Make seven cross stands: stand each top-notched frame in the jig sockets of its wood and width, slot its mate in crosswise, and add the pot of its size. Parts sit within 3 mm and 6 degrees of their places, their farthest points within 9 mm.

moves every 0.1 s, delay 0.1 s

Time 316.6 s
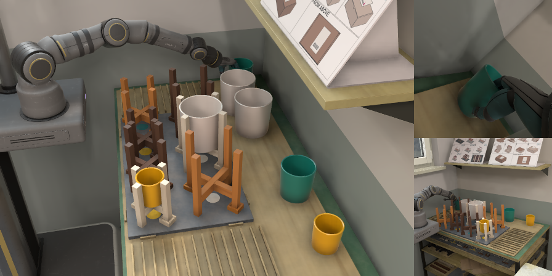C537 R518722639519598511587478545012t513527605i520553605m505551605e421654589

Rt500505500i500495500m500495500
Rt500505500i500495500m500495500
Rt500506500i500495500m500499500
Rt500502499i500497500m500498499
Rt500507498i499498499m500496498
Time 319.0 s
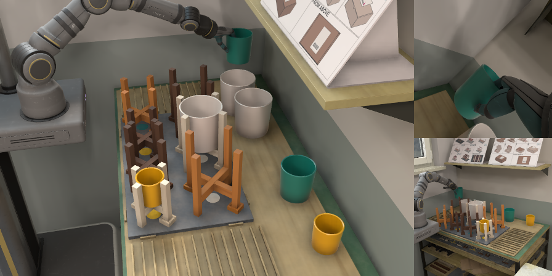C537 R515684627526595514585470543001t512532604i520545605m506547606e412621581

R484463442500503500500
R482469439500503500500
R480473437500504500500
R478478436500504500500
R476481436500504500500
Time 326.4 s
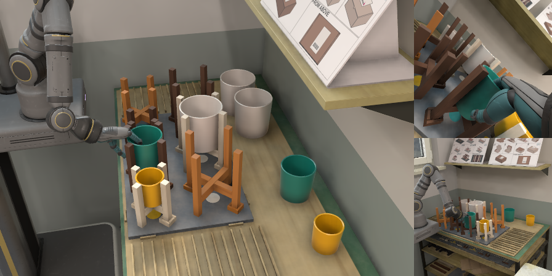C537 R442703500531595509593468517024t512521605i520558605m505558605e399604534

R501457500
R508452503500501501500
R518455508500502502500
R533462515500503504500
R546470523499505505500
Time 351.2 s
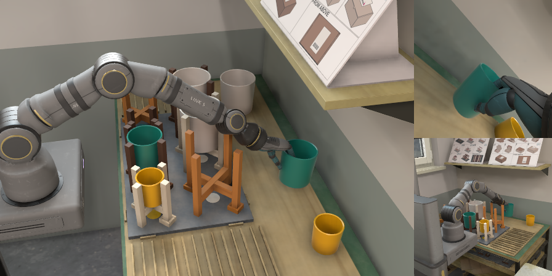C537 R547706491526597501597474503000t511534605i520545606m506548606e442629478

R482436510
R475441516500499500500
R466447521
R459454526501498500500
R453462530e457470503
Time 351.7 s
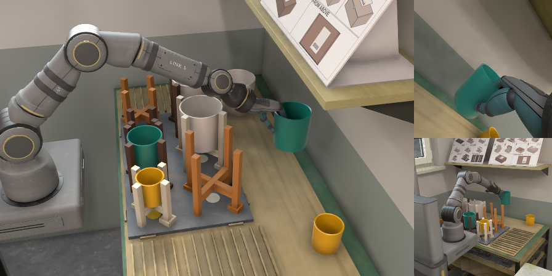C537 R539678497530595501595470504000t512534605i520545606m505548605e429612478

R449469532500498500500
R447476534500498500500
R446480534500498500500
R445485535500498500500
R444488535500498500500
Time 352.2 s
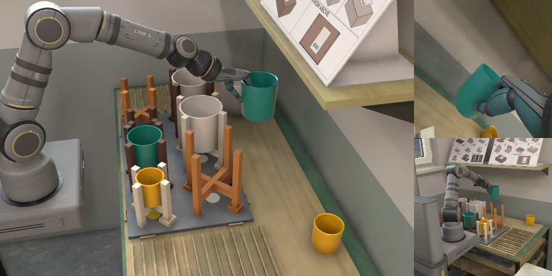C537 R517665511530595503595470507000t512534605i520545606m505548605e409601480

R444491536500498500500
R444493536500498500500
R443495536500498500500
R443497536500497499500
R443498537
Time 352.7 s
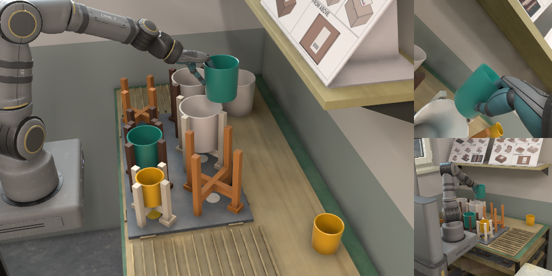C537 R492661528530595504595470509000t512534605i520545606m505548605e396596475

R444498537500498500500
R444499536501498500500
R444500535
R444501535500498500500
R444501536500498500500
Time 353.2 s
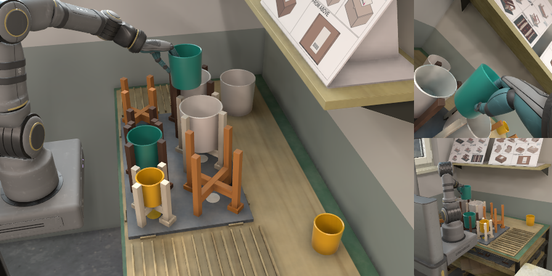C537 R467661544530595505594469512000t512534605i520545606m505548605e391595473

R444503536500497500500t505515495m500493496
R444505535
R446507534501497500500
R448510533
R457516527501498500500
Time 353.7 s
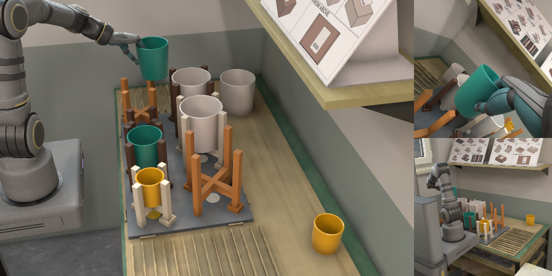C537 R442663561530595506594469516000t513534605i520545606m506547605e388597480

R468520520
R483520511500499499500
R493515504
R499508500
hold
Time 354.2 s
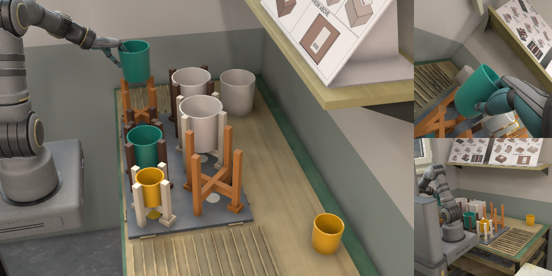C537 R429671570530595507593469517000t513534605i520545606m506547605e386600489

R501500499
R501499499
hold
hold
hold
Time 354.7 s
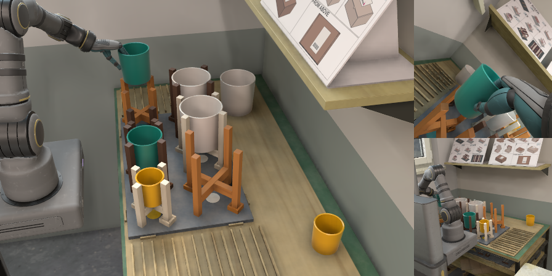C537 R429672570530595507593469518000t513534605i520545606m506547605e386600489

R502498499
hold
hold
R501498499
hold
hold
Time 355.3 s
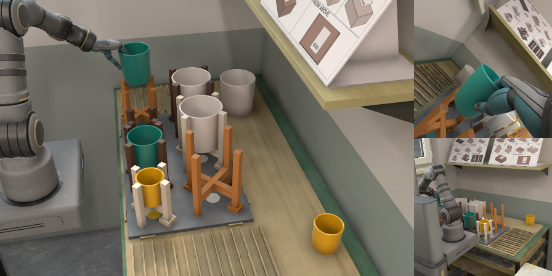C537 R429672570530595507593469518000t513534605i520545606m506547605e386600489

R501503496501500501500
R502509493
R502521493501500501500
R501530495e495506511
R501538498
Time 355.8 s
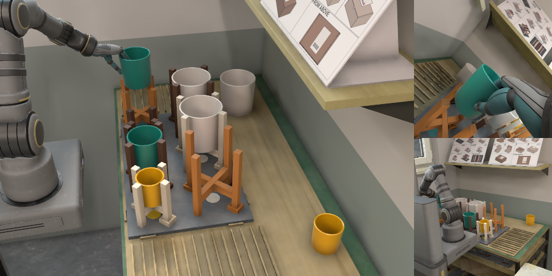C537 R429677568529595508594470517000t513534605i520546606m506547605e386600489

R500539499
R501539499
R501537499501500500500
R501531499
R500524499
